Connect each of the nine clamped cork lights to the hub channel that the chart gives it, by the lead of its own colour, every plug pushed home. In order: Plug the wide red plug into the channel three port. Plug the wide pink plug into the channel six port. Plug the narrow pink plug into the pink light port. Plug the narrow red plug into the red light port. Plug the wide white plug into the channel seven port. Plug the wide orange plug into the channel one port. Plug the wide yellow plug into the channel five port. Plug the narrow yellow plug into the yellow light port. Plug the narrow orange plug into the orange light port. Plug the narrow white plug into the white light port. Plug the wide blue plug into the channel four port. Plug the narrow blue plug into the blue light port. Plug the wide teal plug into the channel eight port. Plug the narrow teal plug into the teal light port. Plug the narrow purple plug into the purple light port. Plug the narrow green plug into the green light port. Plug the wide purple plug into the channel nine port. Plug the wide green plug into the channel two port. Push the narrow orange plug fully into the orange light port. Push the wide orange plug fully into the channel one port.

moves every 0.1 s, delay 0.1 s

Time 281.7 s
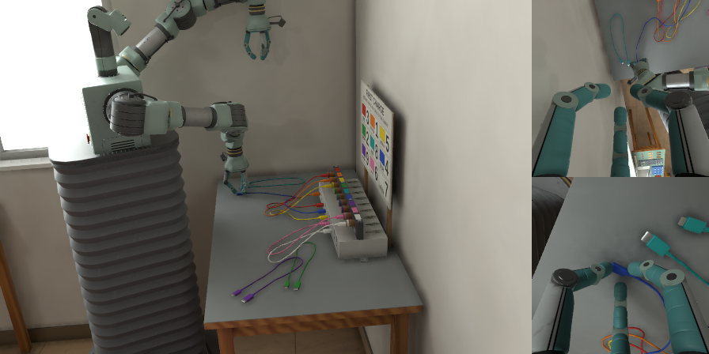C523 R461719740503600501599497516024t500480647i517510647m483510646e463628677 L490592764500600500537500407030t500523647i520489647m480489647e421548758

R500507498t500504499i494497498m505497498
Rt500506498i493496497m507496497
R502504498500501499500t500506498i492496496m508496496
R502503498t500504499i496498498m505497498
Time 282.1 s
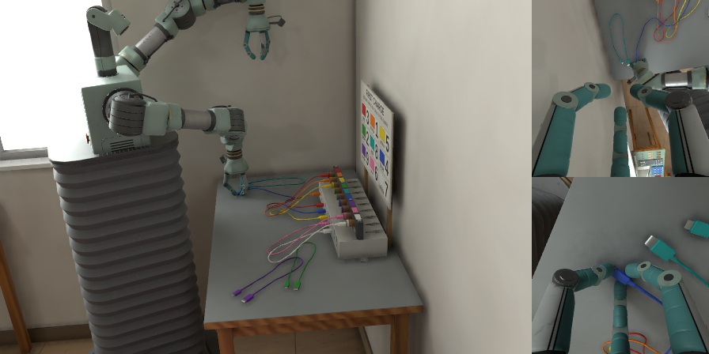C523 R460721740502600501599497516015t500483645i513507645m487507645e462629677 L489592763500600500537500407030t500523647i520489647m480489647e421548758

R502498498t500504499i495498498m505497498
R502493498t500504499i494497497m506497497
R501488498t500505498i493497496m507497496
R499483498t500506498i492496496m509496496
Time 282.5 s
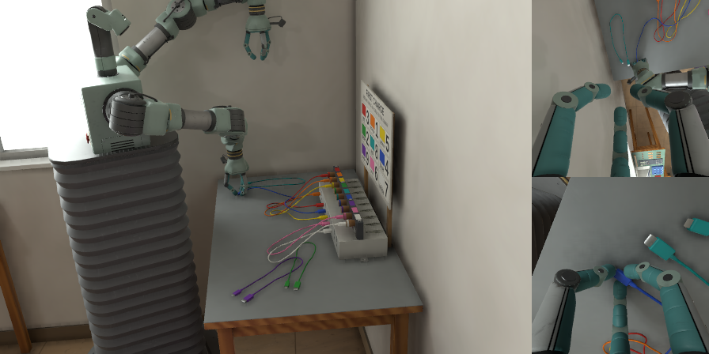C523 R461720740503600501599497515013t500485645i512507645m487507645e463628677 L490592764500600500537500407030t500523647i520489647m480489647e421548758

R498481498t500505498i491496496m509496496
R499482498i489496495m511496495
Rt500503499i488496494m512496494
Rt500503498i487496493m513496493
